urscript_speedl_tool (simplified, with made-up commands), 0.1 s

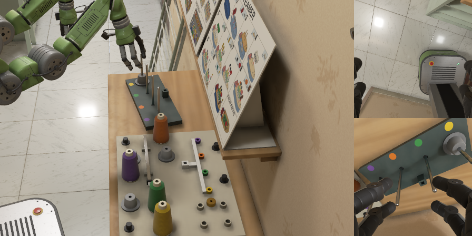R -133 954 1566, 31 95 -3, 15 -2 99, 50, tips 18 -33 147, 18 33 147, -18 32 147, -18 -32 146. L -423 1017 1823, 0 100 0, 38 0 -92, 126, tips 18 74 147, 18 -74 147, -18 -74 147, -18 74 147. Base. Camera 1144, 1 61 79, 100 -1 0

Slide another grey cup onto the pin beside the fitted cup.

right: speedl(in_tool([-0.054, -0.230, 0.035, -0.10, -0.04, -0.24]), a=5)
right: rq_move(154)
right: set_thumb([0.000, 0.000, 0.000])
right: set_index([0.000, 0.000, 0.000])
right: set_middle([0.000, 0.000, 0.000])
right: set_ring([0.000, 0.000, 0.000])
left: speedl(in_tool([0.000, 0.000, 0.000, 0.00, 0.00, 0.00]), a=5)
left: rq_move(0)
left: set_thumb([0.000, 0.000, 0.000])
left: set_index([0.000, 0.000, 0.000])
left: set_middle([0.000, 0.000, 0.000])
left: set_ring([0.000, 0.000, 0.000])
set_base([0.000, 0.000, 0.00])
